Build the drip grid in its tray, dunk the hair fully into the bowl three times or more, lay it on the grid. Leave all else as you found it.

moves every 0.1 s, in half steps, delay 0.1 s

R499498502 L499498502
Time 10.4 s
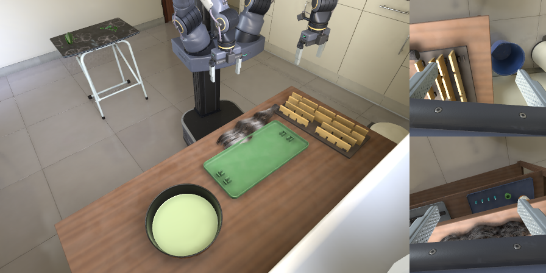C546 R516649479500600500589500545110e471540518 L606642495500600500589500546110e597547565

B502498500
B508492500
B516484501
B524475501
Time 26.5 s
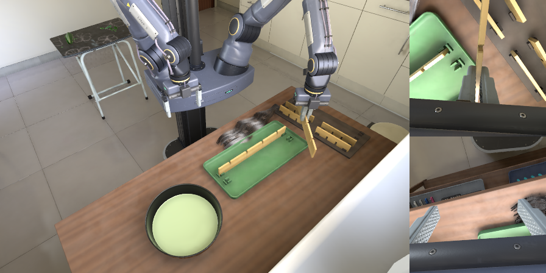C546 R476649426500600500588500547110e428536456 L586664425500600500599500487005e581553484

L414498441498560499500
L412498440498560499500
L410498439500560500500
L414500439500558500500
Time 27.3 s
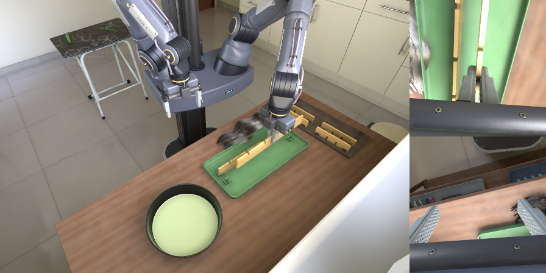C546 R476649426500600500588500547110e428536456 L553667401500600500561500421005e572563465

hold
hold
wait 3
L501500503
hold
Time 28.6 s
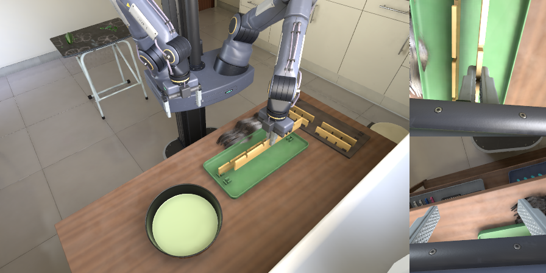C546 R476649426500600500588500547110e428536456 L553668401500600500560500420005e571565463

L469520481504500495500
L467522479504500495500
L476524484
L490522492e499522485
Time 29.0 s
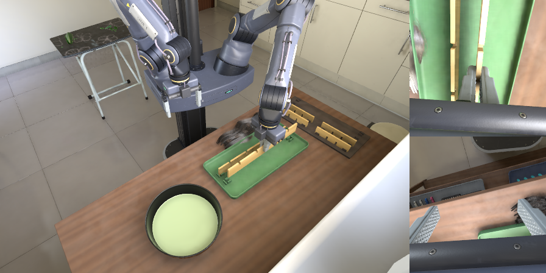C546 R476649426500600500588500547110e428536456 L547673397503600503560501420005e566569457

L498522499
L499520502
L497514501
L496506499497500501500
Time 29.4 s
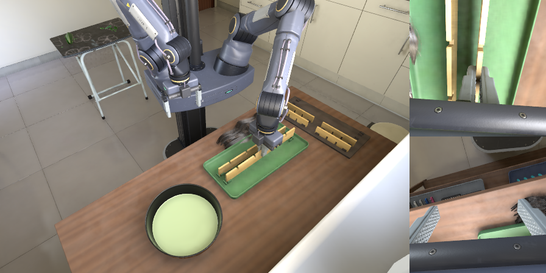C546 R476649426500600500588500547110e428536456 L546678396503600503560501420005e566573454

L498510499496500505500
L501516503495500507500
L501512503496500505500
hold
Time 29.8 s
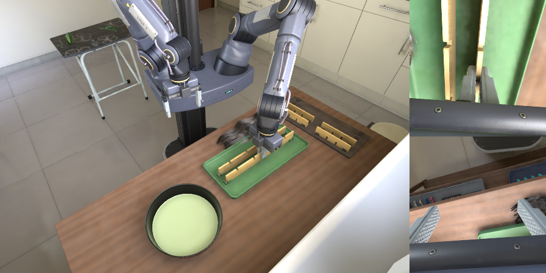C546 R476649426500600500588500547110e428536456 L546680396500600500560500420005e567574454

hold
L501500503500500500521
hold
hold
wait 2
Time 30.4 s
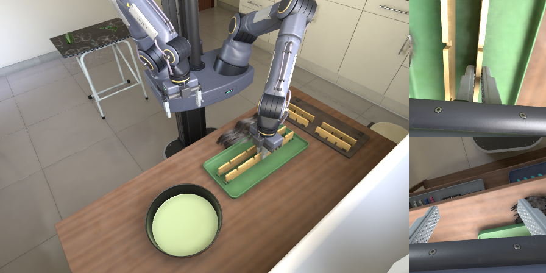C546 R476649426500600500588500547110e428536456 L546681396500600500560500420016e568574454

hold
L499496502
L499480502
L503462503500498500500
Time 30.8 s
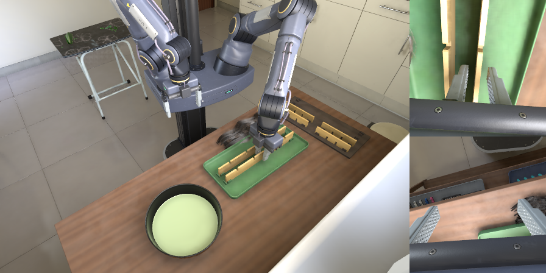C546 R476649426500600500588500547110e428536456 L546681396500600500560500420026e568574454

L520442510500488500500
L543436521500472500500
L573454533500454500500
L592482540500442500500
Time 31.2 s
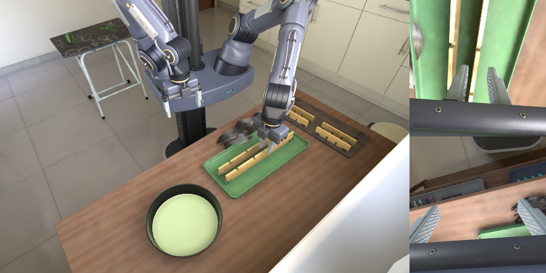C546 R476649426500600500588500547110e428536456 L550670397500600500567500426026e570567460

L603494544500436500500
L603496544500436500500
L605496545500436500500
L603496544500436500500
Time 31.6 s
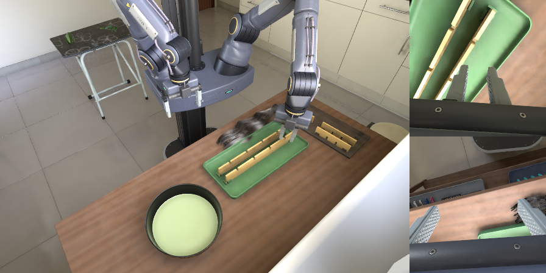C546 R476649426500600500588500547110e428536456 L571668406500600500593500462026e577562469

L605496545501434498500
L601496543501436498500
L603496544500436500500
L601498543500436500500
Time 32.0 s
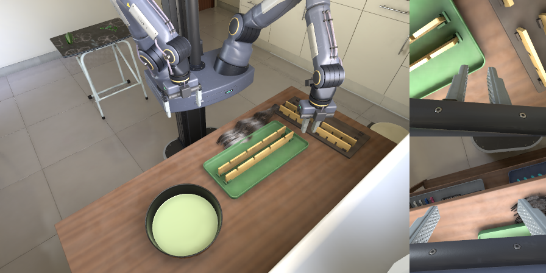C546 R476649426500600500588500547110e428536456 L593667415500600500600500509026e582560476

L604498547500434500500
L597496542500440500500
L575496533500454500500
L548498521500468500500
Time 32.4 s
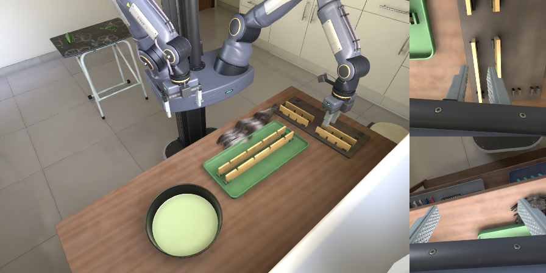C546 R476649426500600500588500547110e428536456 L614667424500600500585500553026e588561481

L524498511501484498500
hold
hold
L497498501500500500500
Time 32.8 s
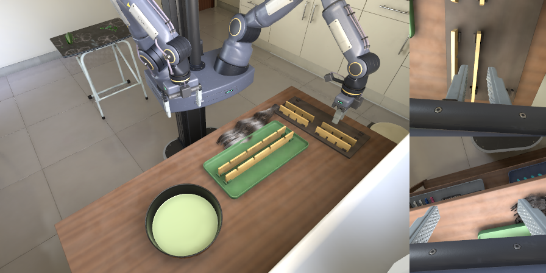C546 R476649426500600500588500547110e428536456 L621667426500600500576500565026e589562481

L500500500
L508510490
L514526482
L517544479
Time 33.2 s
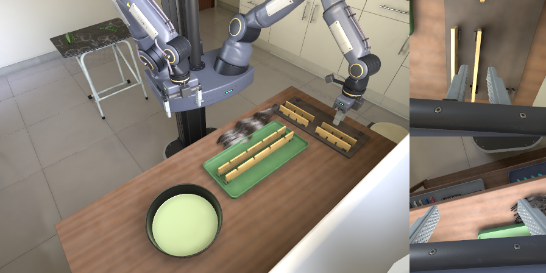C546 R476649426500600500588500547110e428536456 L622668425500600500576500565026e590563480

L514554480
L510554487
L503542497
L499522502
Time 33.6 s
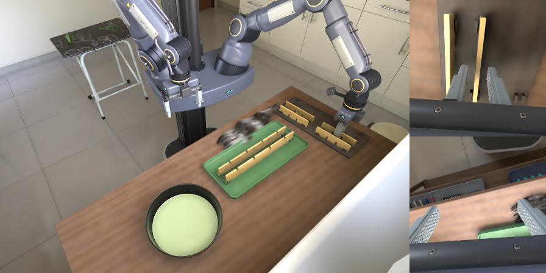C546 R476649426500600500588500547110e428536456 L625680421500600500576500565026e593573474

hold
hold
L500498500500500500474
hold
hold
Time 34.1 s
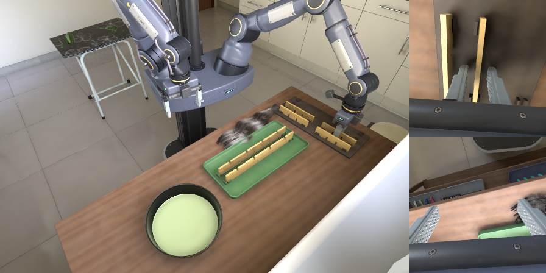C546 R476649426500600500588500547110e428536456 L625681421500600500576500565026e593573474

hold
hold
hold
hold
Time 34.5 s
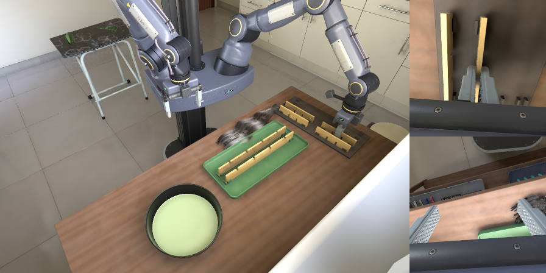C546 R476649426500600500588500547110e428536456 L625681421500600500576500565005e593573474

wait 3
L497498501
hold
L497498501
hold
hold
L499480502
L497458501
L486432497
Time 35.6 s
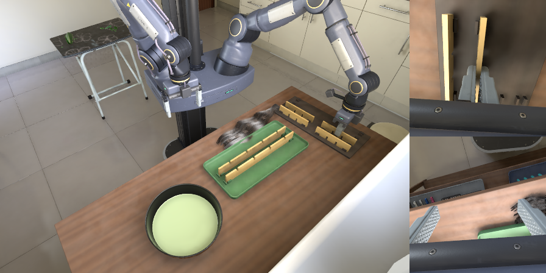C546 R476649426500600500588500547110e428536456 L625679421500600500576500565005e593572474

L469424490
L440446479500502500500
L412478468
L395498461
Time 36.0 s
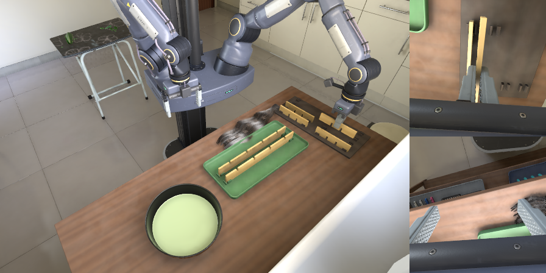C546 R476649426500600500588500547110e428536456 L616667418500600500577500564005e588564476

L395502461
L392500463500502500500
L394500463
L397500462499502502500
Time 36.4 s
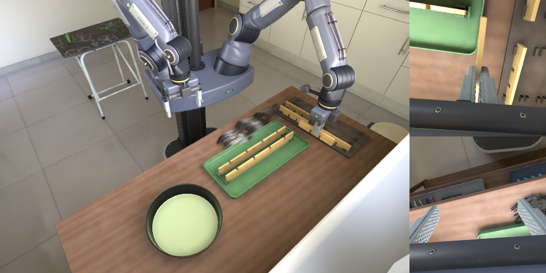C546 R476649426500600500588500547110e428536456 L593667410500600500577500564005e578561471

L397500462499502502500e461504472
L399500463
L399500463500502500500
L397500462
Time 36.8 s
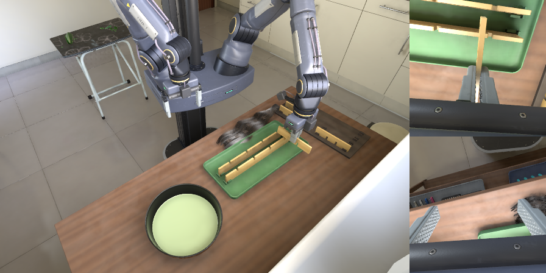C546 R476649426500600500588500547110e428536457 L572668401500600500578500563005e569561465

L395500461
L395500461
L394500463500502500500
L396500464
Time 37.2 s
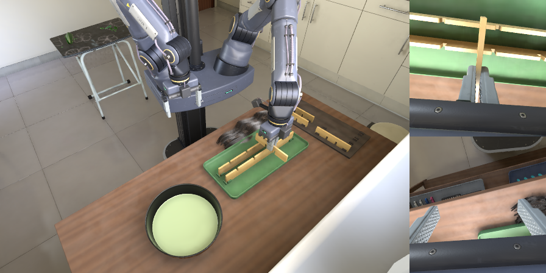C546 R476649426500600500588500547110e428536457 L550668393500600501578500562005e557564458

L397500462497502501500
L399500463497502501500
L403500467
L423500472500502500500
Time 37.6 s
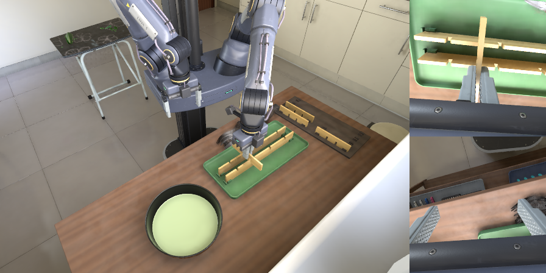C546 R476649426500600500588500547110e428536457 L528668385500600500579500561005e544568452

L449498482
L477498493
hold
hold
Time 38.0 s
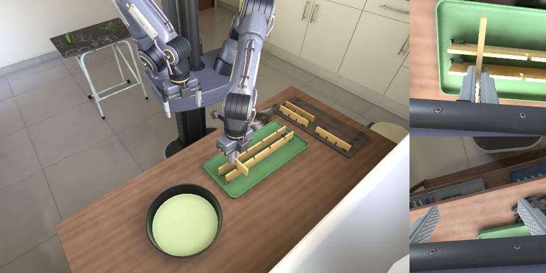C546 R476649426500600500588500547110e428536457 L518668382500600500580500561005e536573449

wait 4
L503498503
hold
hold
hold
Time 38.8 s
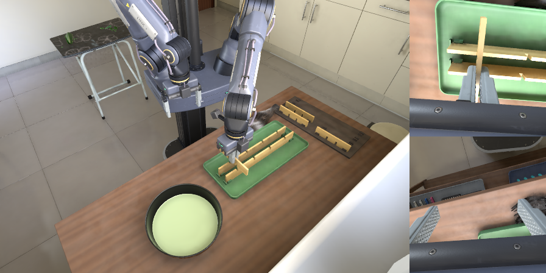C546 R476649426500600500588500547110e428536457 L519668382500600500580500560005e537573449

L502510501
L504522501
L504530501
L501532503
L501528503
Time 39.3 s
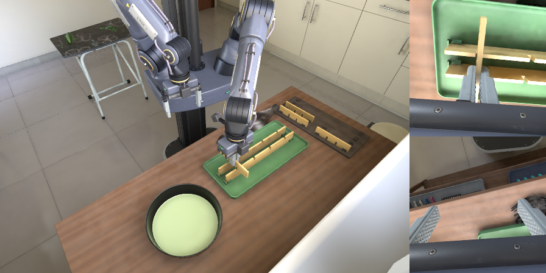C546 R476649426500600500588500547110e428536457 L519672381500600500580500560005e537575448

L501524503
L501524503
L501522503
L501512503
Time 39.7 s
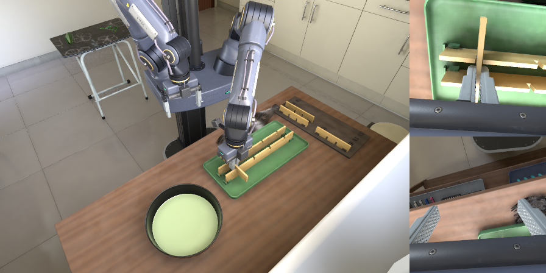C546 R476649426500600500588500547110e428536457 L519678382500600500580500560005e536578446

hold
hold
L501500503500500500521
hold
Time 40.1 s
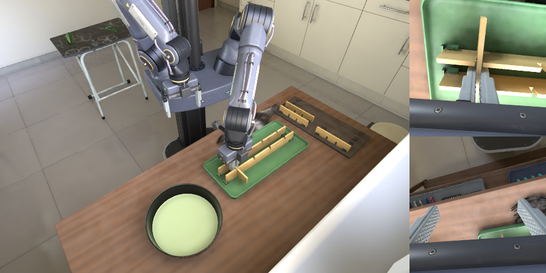C546 R476649426500600500588500547110e428536457 L519680382500600500580500560005e536579446

hold
hold
hold
hold
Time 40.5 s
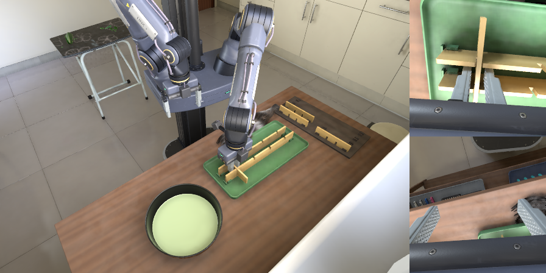C546 R476649426500600500588500547110e428536456 L519680382500600500580500560025e536579446

L499490502
L499474502
L510454506
L533438515
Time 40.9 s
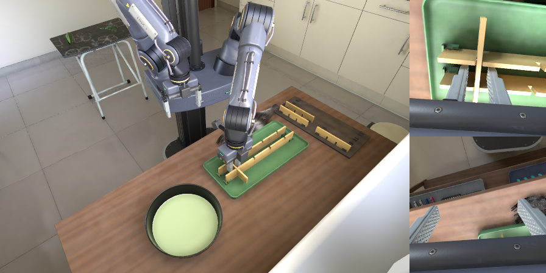C546 R476649426500600500588500547110e428536457 L519678382500600500580500560026e536578446

L559444525
L584468537500498500500
L597490542
L603498544500498500500
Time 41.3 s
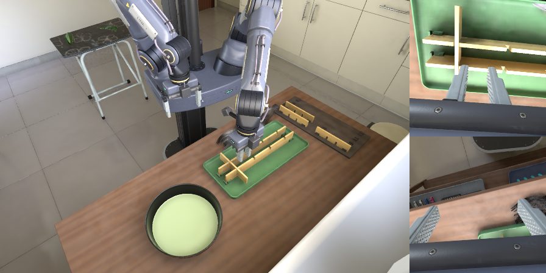C546 R476649426500600500588500547110e428536457 L530668386500600500579500561026e543569452

L600498545
L599496545500498500500
L601496543
L603496544
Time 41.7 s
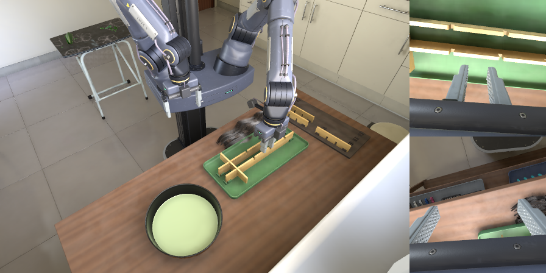C546 R476649426500600500588500547110e428536457 L551668395500600500579501562026e556563458

L603498544500498500500
L599498543
L599498543501498498500e556498532
L599496543501498498500e554500532
